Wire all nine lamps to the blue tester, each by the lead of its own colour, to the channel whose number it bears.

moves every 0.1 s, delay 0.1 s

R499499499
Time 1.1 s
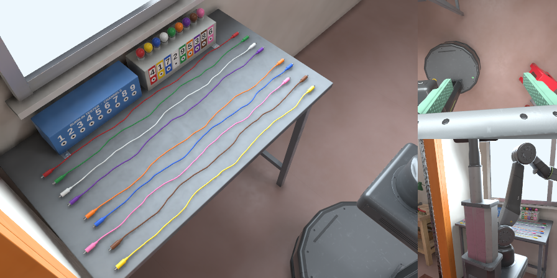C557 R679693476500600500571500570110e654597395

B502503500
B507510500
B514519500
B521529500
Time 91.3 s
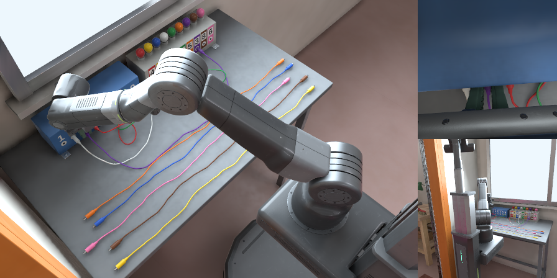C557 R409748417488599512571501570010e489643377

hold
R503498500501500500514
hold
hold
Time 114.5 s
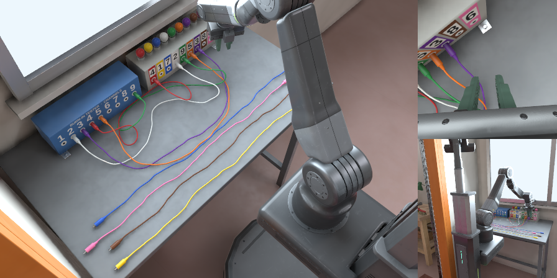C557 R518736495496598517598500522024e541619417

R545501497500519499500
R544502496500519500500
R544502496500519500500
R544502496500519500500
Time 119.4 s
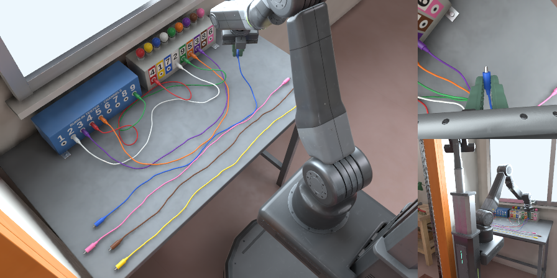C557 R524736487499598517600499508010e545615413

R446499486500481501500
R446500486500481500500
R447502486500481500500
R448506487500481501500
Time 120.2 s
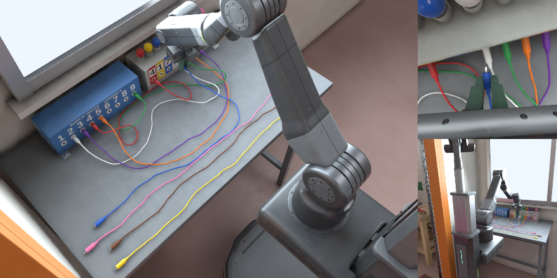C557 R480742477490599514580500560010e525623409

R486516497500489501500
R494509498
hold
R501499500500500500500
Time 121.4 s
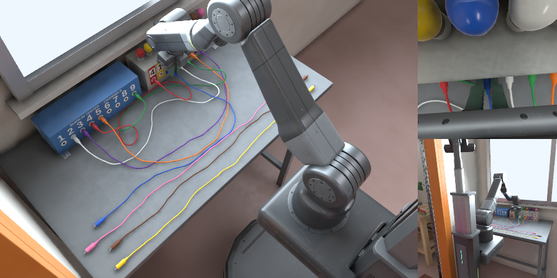C557 R473748478488599512571500570010e519630412

R492499508
R491499509
R493500508
hold
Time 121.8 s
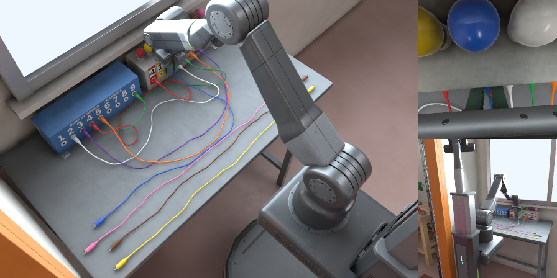C557 R472748480489599511571500570010e517632413

hold
R498499502
R501499499
R502499498
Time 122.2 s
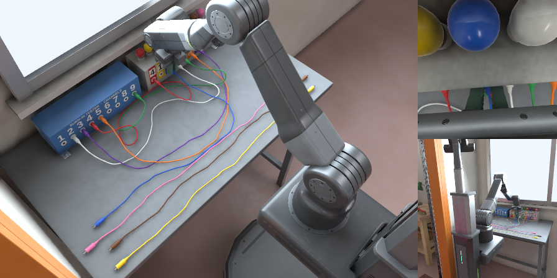C557 R472748480489599511571500570010e518632413

hold
hold
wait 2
R501499499500500500514
hold
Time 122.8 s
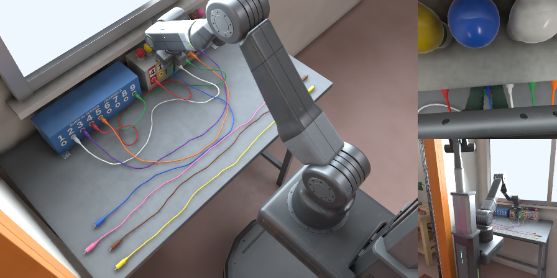C557 R472748480488598512571500570010e518631413

hold
hold
R501494496500498500500
R500486491500494500500
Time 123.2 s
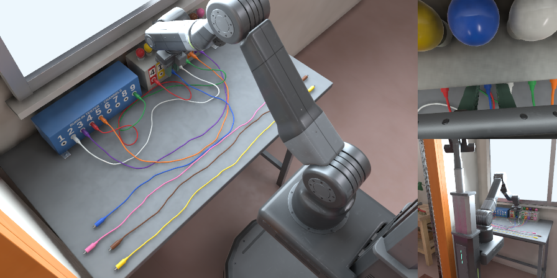C557 R472748479488599512571500571024e518631412

R498479482500490500500
R495478473500486500500
R492480464500484500500
R489485458500484500500
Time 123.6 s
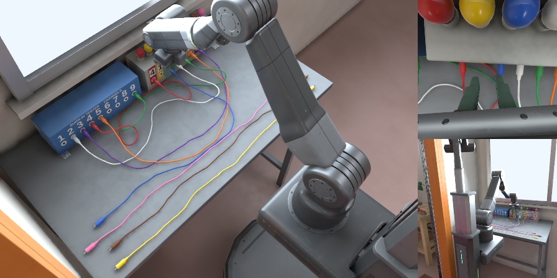C557 R470740471486598510558500581024e521625407

R487491453500484500500
R485495450500484500500
R484498448500484500500
R483499447499484500500
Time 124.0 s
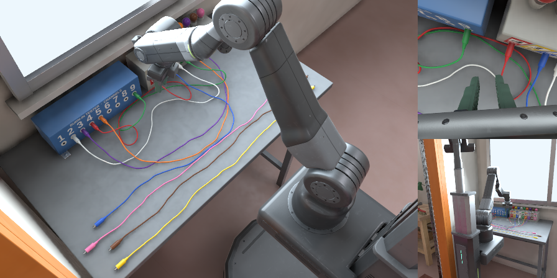C557 R463736448484598507534499594024e520617393

R483500447499484500500
R483500447500484500500
R483501447500484500500
R483501447499484500500
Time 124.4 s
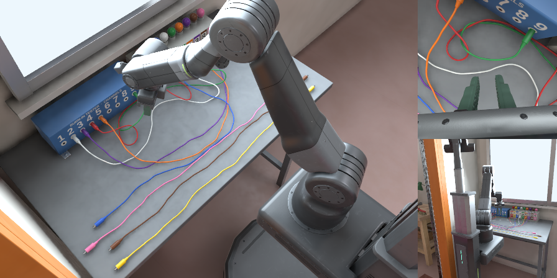C557 R456737428483599503514499599024e519615385

R483501448499484500500
R483500448500484500500
R483500448500484500500
R483500448499484501500
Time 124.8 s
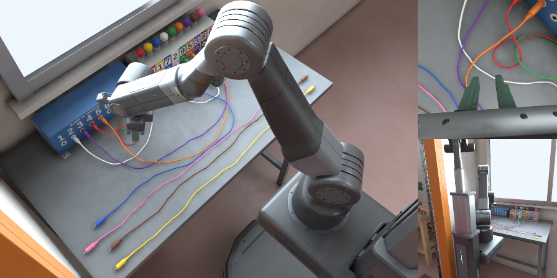C557 R447737402484599499487499599024e515614372

R483500448499484501500
R483500448499485500500
R483501447500485500500
R483503448500484500500
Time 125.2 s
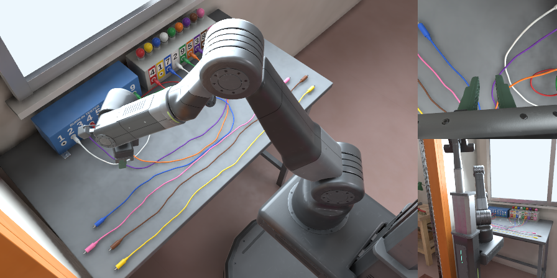C557 R440738383484599495468500595024e513615364

R483504450499484500500
R484505452499484500500
R486506456500484501500
R488508462500484501500
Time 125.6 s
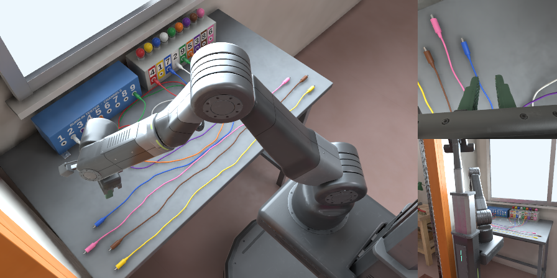C557 R432740362486599491446500584024e508618354

R490509470499486500500
R493508477499489500500
R496505485499493500500
hold
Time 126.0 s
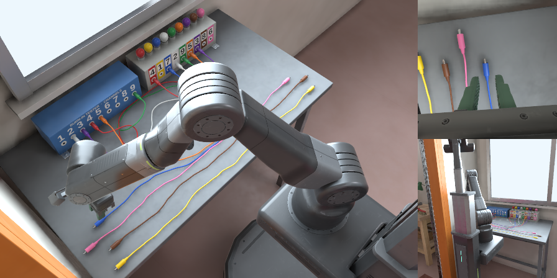C557 R428744349488599488430500572024e503623348

R501499499500499501500
hold
R501499500500500500500
hold
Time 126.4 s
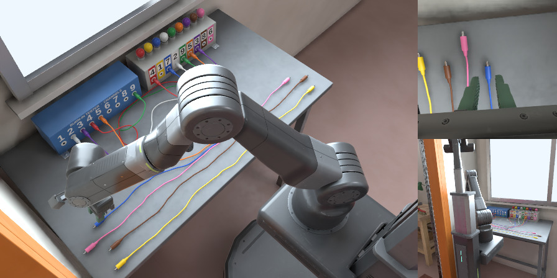C557 R428744349488599488430500571024e503623347

hold
R501510500
R500520500500501500500
R500525500
